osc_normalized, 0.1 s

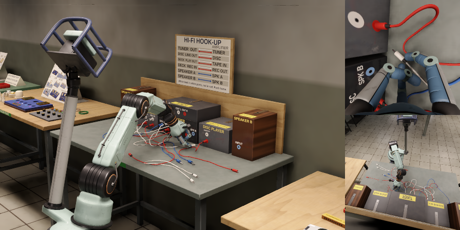R 679 196 17, 53 -25 -81, -73 36 -58, 25, tips 0 28 102, 15 5 144, -16 7 145. Base. Camera -931 -1426 745, 66 72 -24, 74 -68 0

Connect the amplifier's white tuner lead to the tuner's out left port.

[0.000, 0.000, 0.000, 0.000, 0.000, 0.000, 0.70, 0.000, 0.000, 0.000, -0.054, -0.029, -0.035, 0.011, -0.018, -0.007, 0.000, 0.000, 0.000]
